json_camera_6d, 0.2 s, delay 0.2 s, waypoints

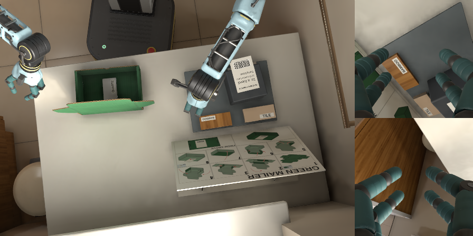R -503 -93 1241, -44 49 75, 86 48 19, 29, tips 18 -23 131, 19 23 131, -19 23 131, -19 -22 131. L 67 -63 1229, -1 11 99, 37 -92 11, 62, tips 19 39 131, 19 -39 131, -19 -40 131, -19 40 131. Base. Camera 2134, 0 -12 -99
{"right": {"position": [-0.503, -0.093, 1.241], "rotation": [0.271, -0.727, 0.631, 0.857, 0.481, 0.186], "gripper": 0.029, "thumb": [0.018, -0.023, 0.131], "index": [0.019, 0.023, 0.131], "middle": [-0.019, 0.023, 0.131], "ring": [-0.019, -0.022, 0.131]}, "left": {"position": [0.067, -0.063, 1.229], "rotation": [-0.929, -0.369, 0.036, 0.371, -0.923, 0.106], "gripper": 0.062, "thumb": [0.019, 0.039, 0.131], "index": [0.019, -0.039, 0.131], "middle": [-0.019, -0.040, 0.131], "ring": [-0.019, 0.040, 0.131]}, "base": [0.000, 0.000, 0.000]}

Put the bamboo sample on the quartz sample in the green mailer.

{"right": {"position": [-0.504, -0.093, 1.241], "rotation": [0.271, -0.727, 0.631, 0.857, 0.481, 0.186], "gripper": 0.028, "thumb": [0.018, -0.023, 0.131], "index": [0.019, 0.022, 0.131], "middle": [-0.019, 0.023, 0.132], "ring": [-0.019, -0.022, 0.131]}, "left": {"position": [0.109, -0.030, 1.226], "rotation": [-1.000, -0.026, 0.001, 0.026, -0.993, 0.119], "gripper": 0.063, "thumb": [0.019, 0.040, 0.131], "index": [0.019, -0.040, 0.131], "middle": [-0.019, -0.040, 0.131], "ring": [-0.019, 0.040, 0.131]}, "base": [0.000, 0.000, 0.000]}
